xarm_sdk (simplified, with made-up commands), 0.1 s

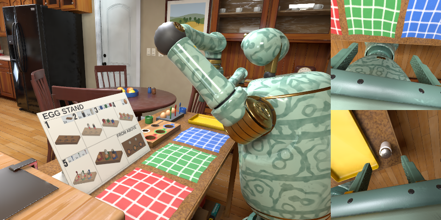R 447 -587 896, 0 0 -100, 0 -100 0, 62. L 349 13 1064, 0 0 -100, 0 -100 0, 110. Base. Camera -58 818 1252, 60 -75 -28, -78 -63 4
right.set_servo_cartesian([446.7, -587.4, 896.2, -179.9, 0.1, -0.1])
right.set_gripper_position(478)
left.set_servo_cartesian([348.8, 12.9, 1064.1, 180.0, 0.0, 0.0])
left.set_gripper_position(850)
base.move(0.0, 0.0, 0.0)

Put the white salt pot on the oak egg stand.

right.set_servo_cartesian([451.3, -588.0, 879.5, -180.1, -0.2, 0.0])
left.set_servo_cartesian([348.5, 12.9, 1063.9, 180.0, 0.0, 0.0])
